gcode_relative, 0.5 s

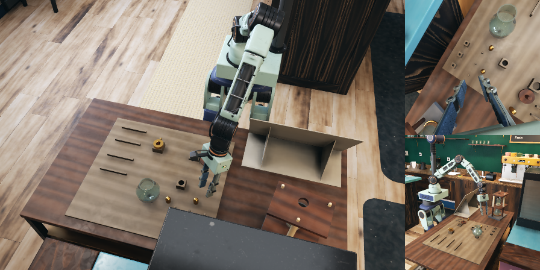R 642 -13 960, 23 -13 -96, -69 -72 -7, 37. Base. Camera 1271 115 2060, -61 -14 -78, -25 97 1

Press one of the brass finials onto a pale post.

G91 G1 X-8.0 Y-38.8 Z-62.0 A-6.7 B-1.9 C8.1 S37.3
